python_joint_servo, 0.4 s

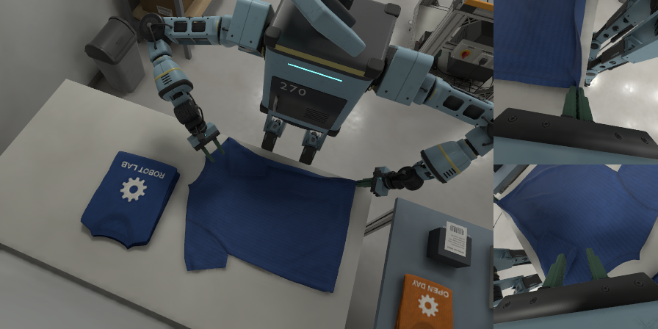R joints 58 81 -79 128 -91 36 -22, 324 -249 139, 21 60 -77, 86 -49 -14, 39. L joints 47 91 -96 122 -72 27 -90, 168 335 29, 0 -58 -82, -100 -1 0, 2. Torso joints 515. Base. Camera 774 13 1159, -41 -12 -91, -37 93 4
right.servo_j([1.021, 1.411, -1.387, 2.227, -1.587, 0.625, -0.380])
right.gripper.move(0.039)
left.servo_j([0.813, 1.588, -1.682, 2.121, -1.249, 0.476, -1.576])
left.gripper.move(0.002)
torso.move(0.515)
base.move(0.000, 0.000, 0.000)

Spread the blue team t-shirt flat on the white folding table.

right.servo_j([1.025, 1.273, -1.399, 2.282, -2.003, 0.842, 0.207])
right.gripper.move(0.036)
left.servo_j([0.814, 1.588, -1.682, 2.121, -1.248, 0.477, -1.578])
left.gripper.move(0.000)
